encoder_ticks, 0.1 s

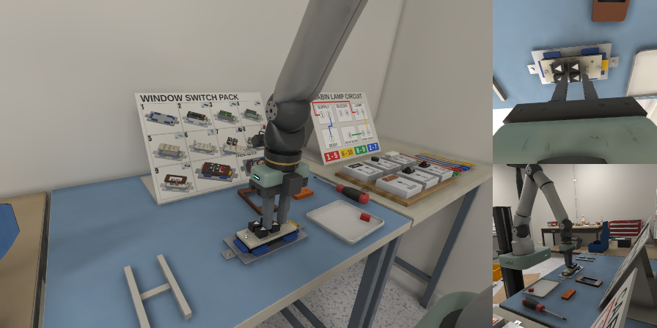R joints -2 23 -3 132 3 25 -3, 412 -3 58, 0 0 -100, -1 -100 0, 28. Torso joints 557. Camera 91 307 346, 76 -54 -36, -56 -82 6
2024,2312,2015,3547,2083,2332,2014,28,557

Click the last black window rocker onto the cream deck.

2026,2305,2014,3546,2082,2340,2012,28,557
